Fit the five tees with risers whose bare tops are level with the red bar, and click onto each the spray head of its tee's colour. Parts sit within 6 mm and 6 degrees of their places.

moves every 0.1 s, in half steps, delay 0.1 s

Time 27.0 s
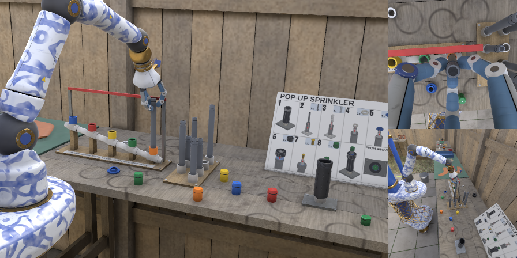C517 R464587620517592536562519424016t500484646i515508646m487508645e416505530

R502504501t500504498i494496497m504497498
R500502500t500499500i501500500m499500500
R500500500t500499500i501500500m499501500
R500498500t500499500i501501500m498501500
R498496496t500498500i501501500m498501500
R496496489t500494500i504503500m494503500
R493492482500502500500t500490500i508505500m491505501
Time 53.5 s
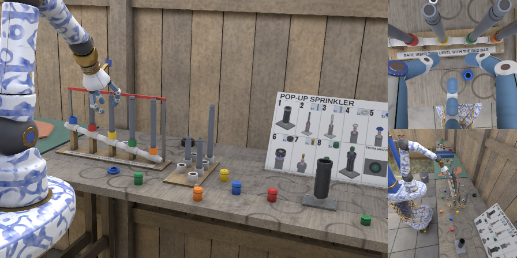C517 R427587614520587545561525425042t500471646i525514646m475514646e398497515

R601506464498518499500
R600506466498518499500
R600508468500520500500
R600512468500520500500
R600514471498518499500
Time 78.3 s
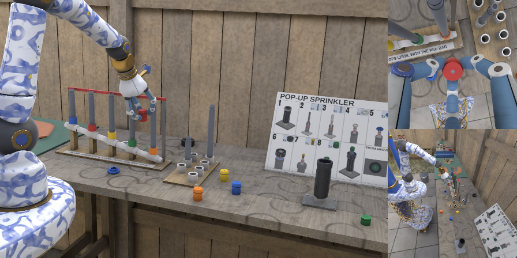C517 R458589599525589538550522416024t500481645i517511645m482510646e405498513

R406470546499484502500
R408472548499484502500
R409472549499484502500
R408472550494484505500
R410472555488486506500e518510539
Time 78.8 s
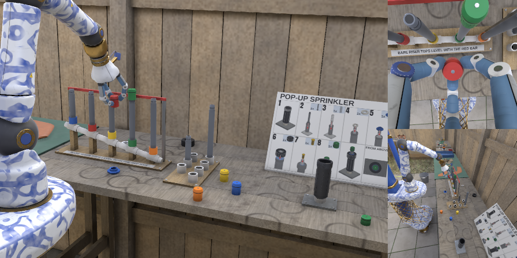C517 R429580614517590541564521426024t500481645i518510646m483511645e400497513

R412472559482488507500e527516556
R418472561481490508500
R426474564485492506500
R440480562489494504500
R465488549493494502500
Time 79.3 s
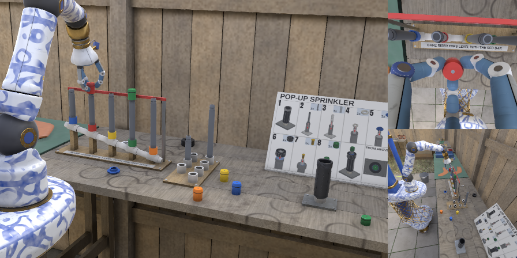C517 R406573630509596527570514430024t500481645i518510646m483511645e405502530

R486494535
R497496518
hold
hold
hold
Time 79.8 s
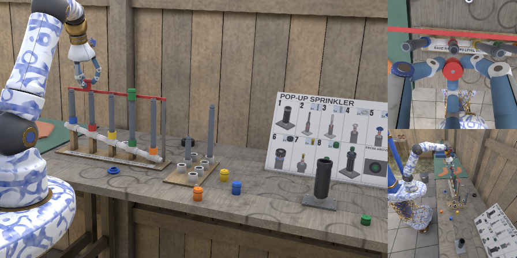C517 R402571636507596525571513431024t500481645i518510646m483511645e406507539

R506502512507500498500
R512504524512500497500
R511506521512500497500
R507508513510500497500
R502512507507500498500
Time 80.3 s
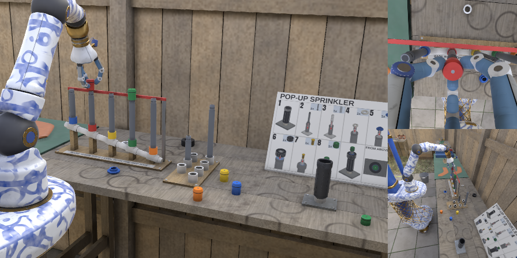C517 R405573640509594533571517432024t500481645i518510646m483511645e406507539

R500514503
R500516500
R500516500
hold
R500506500
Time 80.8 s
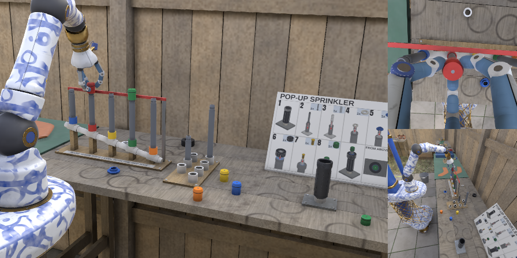C517 R405576641510593535571518432024t500481645i518510645m483511645e406507539

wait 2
R502514501
R502522501
hold
Rt500527485i466479473m533480473
R502510501
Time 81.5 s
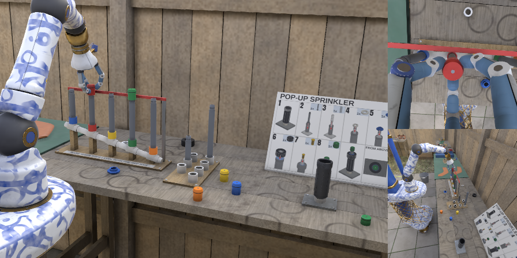C517 R405578641510593535571518432024t500481645i518509645m483511645e406507539

hold
Rt500521489i472483481m527484481
R502508501t500507497i490494495m510494495
R502506501t500499500i500500501m500501500
Rt500499500i501500500m499501500
R500504500t500499500i501500500m498501500
R500500500t500499499i501501499m498501500
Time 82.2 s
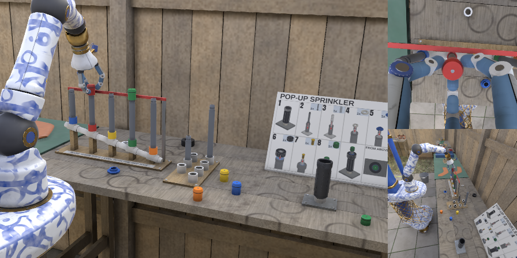C517 R405578641510593535571518432027t500478646i520510646m482511645e406507539

R500496500t500495500i505503500m494503501
Rt500488501i510506500m489506501
R500492500t500490501i508506501m491504501
R500480497
R502466494500502500500
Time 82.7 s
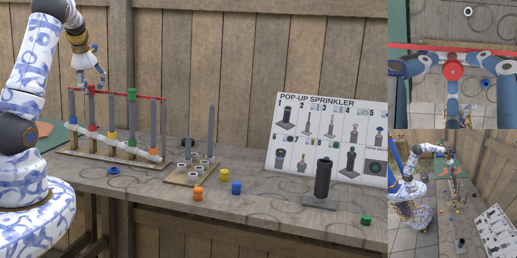C517 R405577641510593535571518432048t500468646i528515646m473516646e406507539

R512452481503506500500
R528446466507508498500
R551460443510510497500
R568482428510512497500
R574500423511514496500
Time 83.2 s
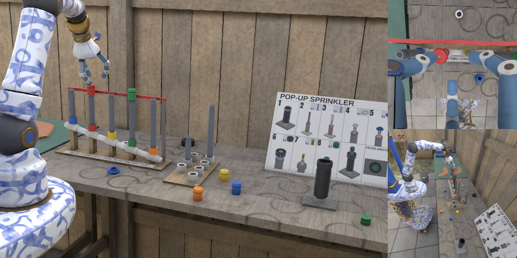C517 R409566635513592538568519430051t500466646i530517647m471516646e404502528

R574512423508516496500
R576520425504518498500
R576524427501518498500
R575528429500520500500
R574532430499520502500
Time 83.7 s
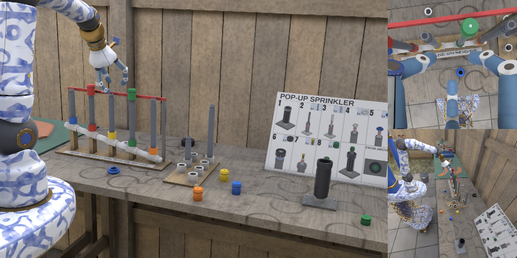C517 R432569613522588542557524421051t500466646i530517647m471516646e397496510

R572536432498520499500
R572538432498522499500
R572540432498522499500
R573544435498522499500
R572546436500522500500
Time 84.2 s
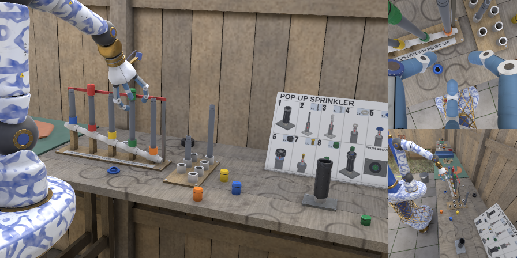C517 R453579594530588537540524411051t500466646i530517647m471516646e396496505

R572548436500522500500
R570550438498520499500
R569552440498520499500
R568554441500520500500
R568556441500518500500
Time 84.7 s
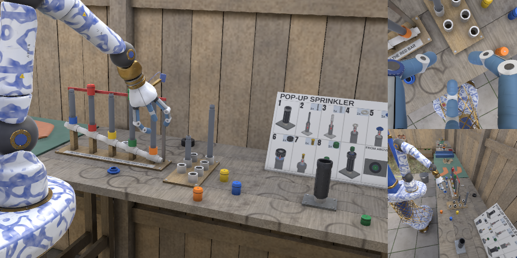C517 R473593576536588530521524405051t500466646i530517647m471516646e402496507

R567558443498518499500
R567560443498516499500e557514514
R565564444500514500500e567520511
R565566449500512500500e569524512
R558562454500510497500e566526513
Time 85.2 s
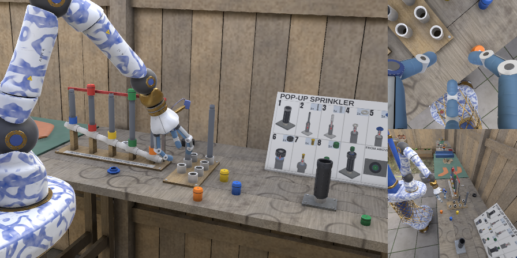C517 R492610560540589524505524403051t500466646i530517647m471516646e418500512

R550558461500508497500
R535544474
R521528486500504500500
R509510495
hold
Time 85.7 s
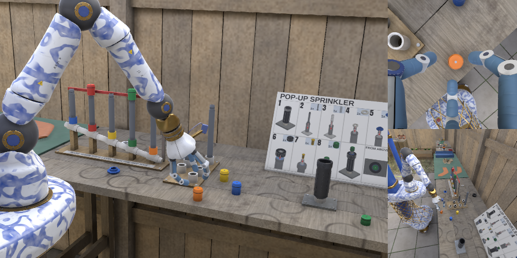C517 R504624551542588521499524403051t500466646i530517647m471516646e432506514

hold
hold
R504520498t500504500i495497500m504498500
R505538496
R504544498t500504501
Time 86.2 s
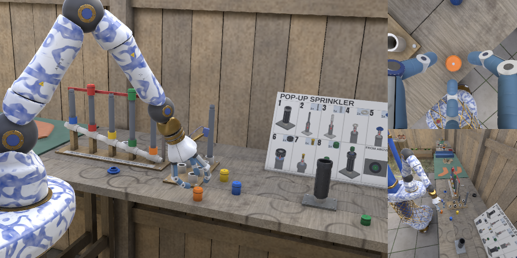C517 R505628550542588521499524403048t500468646i528516647m473516646e434507514

R500540500t500504501i495497500m504498501
R500532500t500504500i495497500m504498500
R500522500t500506500m504498500
R498512499t500506500i495497500m505497500
R500506500t500505500i495497500
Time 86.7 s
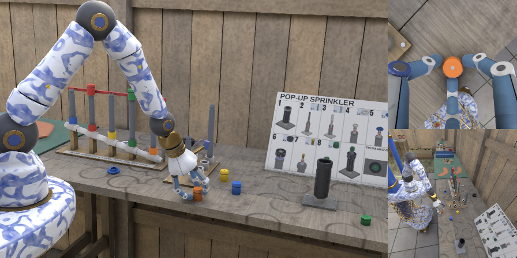C517 R506636550542588521499524403034t500475647i521512647m478513647e440512518

Ri498499500m504497500
Ri498499499m501499499
Rt500513494i484490491m515491492
Rt500525487i470483480m528484481
R500498500t500528484i467481476m532482477
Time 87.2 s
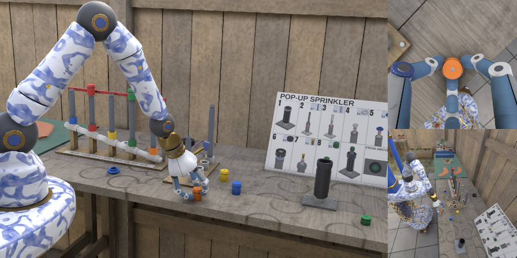C517 R506637550542588521499524403026t500479646i518511646m482510646e440513519

R500484500t500526485m531483478
R499468502499498502500t500525486i469480477
R490442510499494502500t500520490i474482483m526486483
R480422523499492502500
R468418536499488502500t500522489i473481481m528485482
